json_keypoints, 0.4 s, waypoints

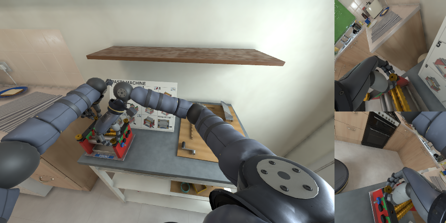R 503 -14 144, 0 1 -100, -9 100 1, 20, tips 16 26 125, 24 60 126, 6 63 125, -10 40 66, -21 39 60. L 711 25 143, 0 0 -100, -71 -71 0, 20, tips 15 -27 125, 24 -63 126, 6 -61 125, -9 -40 66, -21 -39 59. Base. Head -33 39. Camera 122 -47 545, 65 -43 -63, -55 -84 0
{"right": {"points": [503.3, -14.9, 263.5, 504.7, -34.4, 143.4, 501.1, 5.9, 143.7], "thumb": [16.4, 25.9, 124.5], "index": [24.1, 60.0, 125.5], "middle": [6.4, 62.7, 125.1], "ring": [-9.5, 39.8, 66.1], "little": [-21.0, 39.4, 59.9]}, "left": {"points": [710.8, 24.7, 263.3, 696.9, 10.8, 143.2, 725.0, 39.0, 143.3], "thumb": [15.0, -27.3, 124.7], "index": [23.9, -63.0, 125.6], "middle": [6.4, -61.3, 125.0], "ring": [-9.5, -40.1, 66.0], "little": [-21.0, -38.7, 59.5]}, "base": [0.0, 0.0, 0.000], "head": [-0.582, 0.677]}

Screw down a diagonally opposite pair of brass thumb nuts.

{"right": {"points": [503.3, -15.1, 263.2, 502.7, -26.6, 143.2, 504.9, -3.2, 143.3], "thumb": [15.5, 36.9, 122.5], "index": [23.4, 59.2, 124.7], "middle": [6.4, 59.0, 124.5], "ring": [-9.5, 40.3, 61.3], "little": [-21.1, 39.5, 56.4]}, "left": {"points": [711.1, 24.6, 262.8, 701.9, 18.5, 142.7, 720.7, 31.4, 142.8], "thumb": [16.0, -40.4, 121.7], "index": [22.9, -57.0, 123.6], "middle": [5.5, -56.2, 122.4], "ring": [-9.4, -40.1, 60.8], "little": [-20.0, -39.7, 54.6]}, "head": [-0.580, 0.677]}
